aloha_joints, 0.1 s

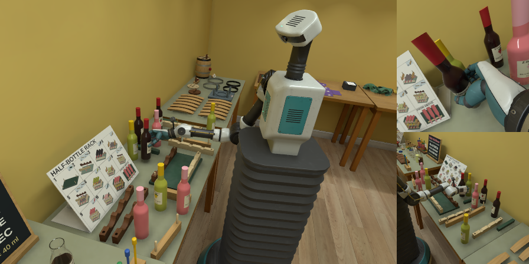R joints 15 9 75 32 -23 48, 630 -242 125, 62 67 -42, 73 -68 0, 51, tips 13 14 124, 20 79 125, 3 81 126, -13 79 121, -28 76 109. Torso joints 441. Base. Camera 311 982 902, 2 -88 -48, -100 -7 7
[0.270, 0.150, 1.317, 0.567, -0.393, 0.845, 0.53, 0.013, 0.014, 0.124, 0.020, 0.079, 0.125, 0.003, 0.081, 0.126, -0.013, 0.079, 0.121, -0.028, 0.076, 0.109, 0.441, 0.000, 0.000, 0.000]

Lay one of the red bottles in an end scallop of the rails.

[0.262, 0.155, 1.370, 0.522, -0.430, 0.901, 0.38, 0.018, 0.049, 0.115, 0.020, 0.061, 0.122, 0.004, 0.069, 0.123, -0.012, 0.074, 0.121, -0.028, 0.076, 0.109, 0.441, 0.000, 0.000, 0.000]
